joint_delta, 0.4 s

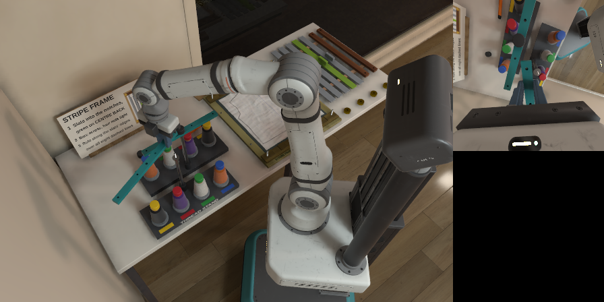R joints 11 8 106 0 66 104, 497 -87 1094, 0 0 -100, -91 42 0, 19. Torso joints 469. Base. Camera 213 562 1998, 9 -57 -82, -99 -10 -4

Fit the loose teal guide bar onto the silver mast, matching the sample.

R553418614497472606481 B500500500
